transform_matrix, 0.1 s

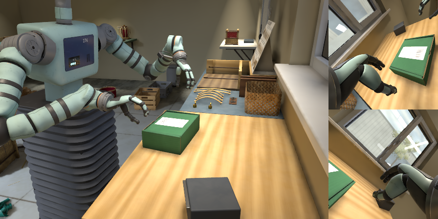R 477 -184 951, 71 8 -70, 71 -1 71, 36, tips 12 15 104, 17 63 105, 3 64 105. L 506 156 972, -1 -19 -98, -85 52 -9, 60, tips 13 -2 105, 17 -75 105, 3 -76 105. Base. Camera 870 -895 1279, -37 86 -35, 92 39 -2
right matrix: -0.043 0.707 0.705 0.477 0.997 -0.014 0.075 -0.184 0.063 0.707 -0.705 0.951; gripper: 0.036; thumb: 0.012 0.015 0.104; index: 0.017 0.063 0.105; middle: 0.003 0.064 0.105
left matrix: -0.523 -0.852 -0.014 0.506 -0.836 0.516 -0.188 0.156 0.168 -0.086 -0.982 0.972; gripper: 0.060; thumb: 0.013 -0.002 0.105; index: 0.017 -0.075 0.105; middle: 0.003 -0.076 0.105
base: 0.000 0.000 0.000

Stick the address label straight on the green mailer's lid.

done
